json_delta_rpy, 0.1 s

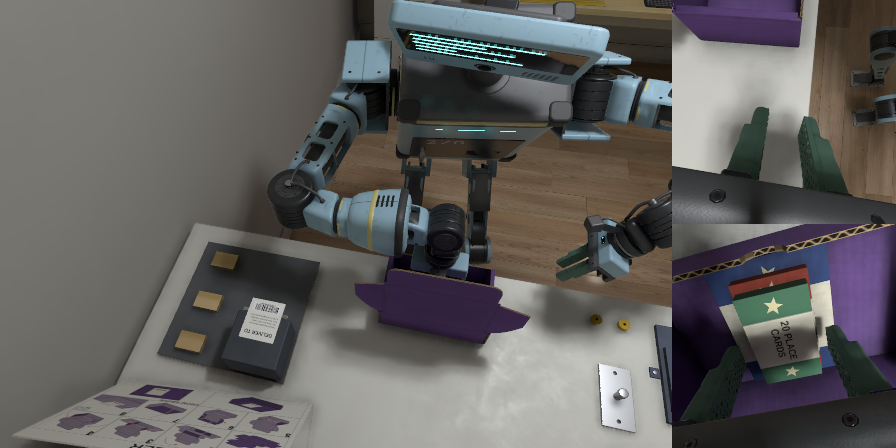R 479 -74 875, 17 -1 -99, 14 99 1, 68. L 444 182 948, 2 -54 -84, -96 23 -17, 26. Base. Camera 924 -173 1812, -54 -12 -83, -11 99 -7

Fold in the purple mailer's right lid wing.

{"right": {"position": {"x": -2.9, "y": -2.8, "z": 17.0}, "rotation": {"roll": 0.6, "pitch": 0.1, "yaw": -0.4}}, "left": {"position": {"x": -0.1, "y": -0.5, "z": 0.0}}}
